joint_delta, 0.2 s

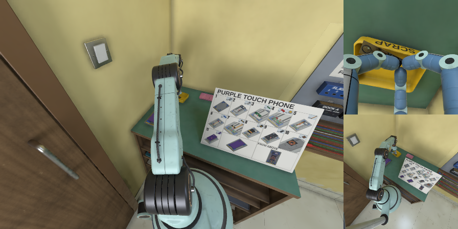R joints 101 59 50 11 73 -52, -149 -670 49, -1 -1 -100, 61 -79 0, 6, tips 0 -11 132, 10 5 133, -10 6 133. Torso joints 143. Base. Head -97 43. Camera -26 128 599, -9 -73 -68, -99 13 0

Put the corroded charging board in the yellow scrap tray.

R512546407497541572494t500503498i496498497m505498496 B500500500
